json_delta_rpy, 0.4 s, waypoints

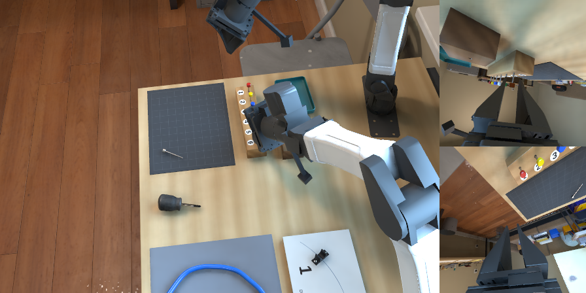R 423 -364 137, 51 -5 -86, 20 98 6, 18. L 355 -157 57, 44 -64 -62, 83 56 1, 25. Camera 364 576 1045, 7 -58 -81, -100 -4 -5

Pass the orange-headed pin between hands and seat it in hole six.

{"right": {"position": {"x": 0.4, "y": -10.8, "z": 8.7}, "rotation": {"roll": -2.2, "pitch": -1.7, "yaw": -0.5}, "grip": 0.58}, "left": {"position": {"x": -10.0, "y": 15.8, "z": 52.5}, "rotation": {"roll": -1.2, "pitch": -0.8, "yaw": 0.0}, "grip": 0.60}}
